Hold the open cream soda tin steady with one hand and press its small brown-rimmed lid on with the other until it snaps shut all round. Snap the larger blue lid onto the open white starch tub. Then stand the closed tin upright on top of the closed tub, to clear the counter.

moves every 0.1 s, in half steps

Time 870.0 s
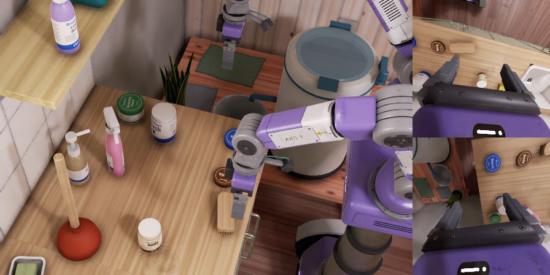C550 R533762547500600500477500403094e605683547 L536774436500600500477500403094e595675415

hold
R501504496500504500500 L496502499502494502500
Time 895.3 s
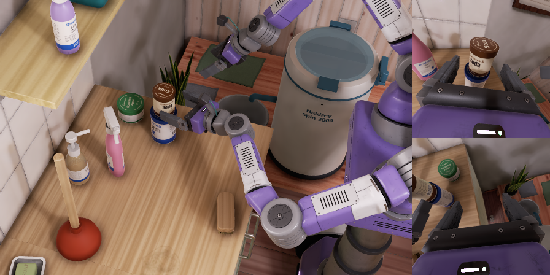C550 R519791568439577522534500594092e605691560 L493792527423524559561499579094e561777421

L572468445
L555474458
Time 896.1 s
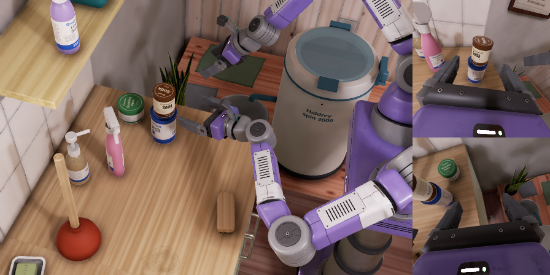C550 R519791568439577522534500594092e605691559 L506787518423524559561500579094e564776409

hold
hold
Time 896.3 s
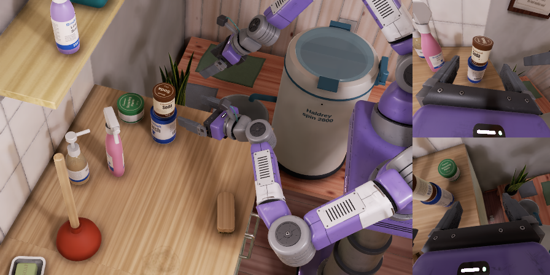C550 R519791568439577522534500594092e605691559 L506787518423524559561500579094e564776409

hold
hold
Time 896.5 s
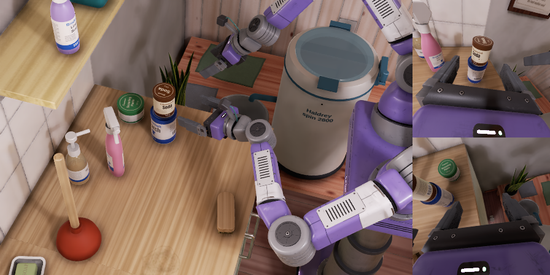C550 R519791568439577522534500594092e605691559 L506787518423524559561500579094e564776409

done
